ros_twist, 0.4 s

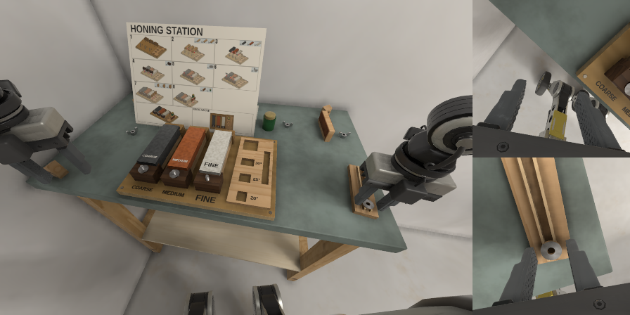R 273 -318 33, 0 -1 -100, -40 -92 1, 35. L 350 309 112, 0 0 -100, 26 -97 0, 58. Base. Head -5 48. Camera 118 -7 383, 66 -6 -75, -9 -100 0

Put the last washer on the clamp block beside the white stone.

right_twist: {linear: {x: 0.001, y: -0.001, z: -0.006}, angular: {x: 0.00, y: 0.00, z: 0.00}}
right_gripper: {position: 0.000}
left_twist: {linear: {x: 0.000, y: 0.000, z: 0.000}, angular: {x: 0.00, y: 0.00, z: 0.00}}
left_gripper: {position: 0.058}
cmd_vel: {linear: {x: 0.000, y: 0.000}, angular: {z: 0.000}}
head: {pan: 0.00, tilt: 0.00}
